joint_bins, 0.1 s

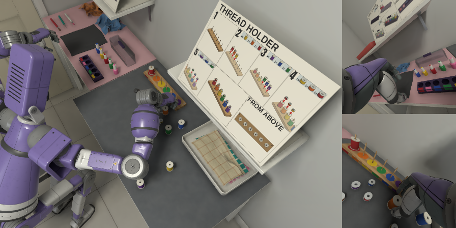R joints 135 75 -72 105 -113 81 -135, 599 -385 44, 3 -1 -100, 96 -28 4, 43, tips 15 17 125, 21 75 126, 4 76 125, -13 77 122. L joints 154 68 -63 128 73 -96 60, 519 245 202, 34 3 -94, -94 -8 -34, 40, tips 15 -19 124, 21 -74 126, 4 -74 125, -13 -74 122. Torso joints 132. Base. Camera -9 -814 1081, 47 31 -83, 55 -84 0

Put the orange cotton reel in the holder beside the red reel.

128 128 128 128 128 128 128 114 128 128 128 128 128 128 128 128 128 128 128 128 128 128 128 128 128 128 128 106 128 128 128 128 128 128 128 128 128 128 128 128 128 128 128 128
